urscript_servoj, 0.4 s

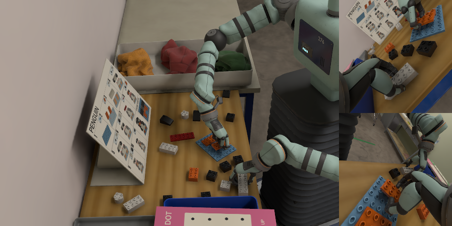R joints 68 28 -73 77 114 -60 -35, 458 29 28, -1 0 -100, -18 98 0, 17, tips 15 19 91, 14 58 92, 5 38 53. L joints 24 51 -36 113 54 -69 46, 454 206 15, 0 0 -100, -91 41 0, 26, tips 13 -21 104, 20 -59 105, 5 -60 105. Torso joints 266. Base. Camera 906 974 1083, -21 -73 -65, -94 32 -7
servoj([1.1848, 0.4946, -1.2779, 1.3418, 1.9911, -1.0534, -0.6090]) # right
rq_move(203) # right
set_thumb([0.015, 0.019, 0.091]) # right
set_index([0.014, 0.058, 0.092]) # right
set_middle([0.005, 0.038, 0.053]) # right
servoj([0.4211, 0.8836, -0.6312, 1.9693, 0.9495, -1.2054, 0.8024]) # left
rq_move(173) # left
set_thumb([0.013, -0.021, 0.104]) # left
set_index([0.020, -0.059, 0.105]) # left
set_middle([0.005, -0.060, 0.105]) # left
set_torso([0.266])
set_base([0.000, 0.000, 0.0000])

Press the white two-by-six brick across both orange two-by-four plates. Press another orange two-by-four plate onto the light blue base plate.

servoj([1.1801, 0.4526, -1.2604, 1.2740, 2.0449, -1.1160, -0.7119]) # right
rq_move(250) # right
set_thumb([0.015, 0.033, 0.085]) # right
set_index([0.017, 0.044, 0.086]) # right
servoj([0.4203, 0.8835, -0.6313, 1.9685, 0.9486, -1.2034, 0.8011]) # left
rq_move(220) # left
set_thumb([0.015, -0.043, 0.096]) # left
set_index([0.019, -0.047, 0.102]) # left
set_middle([0.005, -0.047, 0.101]) # left
set_base([0.000, 0.000, 0.0001])
